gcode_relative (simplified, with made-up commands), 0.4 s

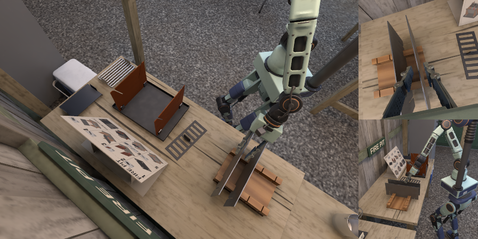R 338 386 180, 35 33 -87, 68 -73 0, 33. Base. Camera 689 525 906, -13 -42 -90, -98 19 6

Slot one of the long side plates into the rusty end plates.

G91 G1 X15.5 Y14.2 Z-38.0
